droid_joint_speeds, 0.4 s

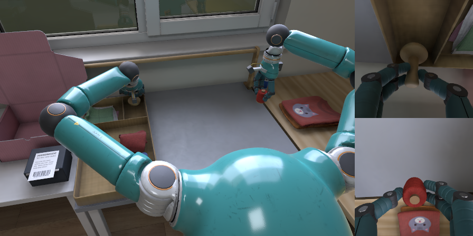R joints -37 138 99 98 113 -103 56, 475 -229 165, -1 -1 -100, 100 -1 -1, 32, tips 0 -25 145, 12 24 146, -12 24 146. L joints 130 82 -87 100 -105 64 145, 685 270 98, 60 0 -80, -1 100 0, 11, tips 0 14 145, 12 -14 146, -12 -15 146. Torso joints 264. Base. Camera -226 253 721, 74 -15 -65, -20 -98 0

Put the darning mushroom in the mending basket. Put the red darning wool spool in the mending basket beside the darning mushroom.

[0.00, 0.00, 0.00, 0.00, 0.00, 0.00, 0.00, 0.87, 0.000, 0.000, 0.000, 0.000, 0.000, 0.000, 0.000, 0.000, 0.000, -0.08, -0.01, -0.01, 0.02, -0.08, -0.07, 0.06, 1.00, 0.000, 0.000, 0.000, 0.000, 0.000, 0.000, 0.000, 0.000, 0.000, 0.000, 0.000, 0.000, 0.000]
